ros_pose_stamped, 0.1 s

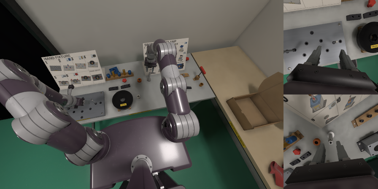R 596 -209 147, 0 0 -100, -39 -92 0, 37. L 397 338 165, 36 -14 -92, -35 -94 0, 60. Base. Camera 6 -12 882, 45 -9 -89, -20 -98 0
right_pose: {position: {x: 0.5960, y: -0.2094, z: 0.1468}, orientation: {x: 0.980, y: -0.201, z: -0.002, w: 0.001}}
right_gripper: {position: 0.0373}
left_pose: {position: {x: 0.3966, y: 0.3379, z: 0.1652}, orientation: {x: 0.965, y: -0.175, z: 0.191, w: 0.036}}
left_gripper: {position: 0.0600}
base: {forward: 0.0000, left: 0.0000, turn_left: 0.000}

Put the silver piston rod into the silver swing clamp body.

right_pose: {position: {x: 0.5953, y: -0.2085, z: 0.1308}, orientation: {x: 0.968, y: -0.252, z: -0.002, w: 0.001}}
